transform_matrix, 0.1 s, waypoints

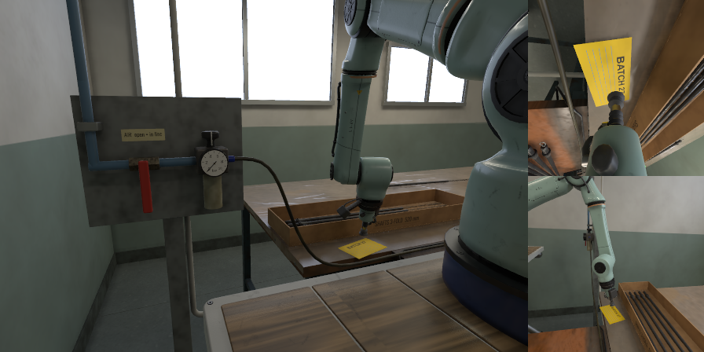R 764 -261 46, 23 -9 -97, 90 39 18, 40. Camera 138 249 381, 93 -30 -21, -31 -95 -1
matrix: -0.365 0.901 0.234 0.764 0.914 0.394 -0.092 -0.261 -0.175 0.180 -0.968 0.046; gripper: 0.040

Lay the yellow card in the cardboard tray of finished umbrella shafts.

matrix: -0.366 0.900 0.238 0.763 0.913 0.396 -0.092 -0.261 -0.177 0.184 -0.967 0.033
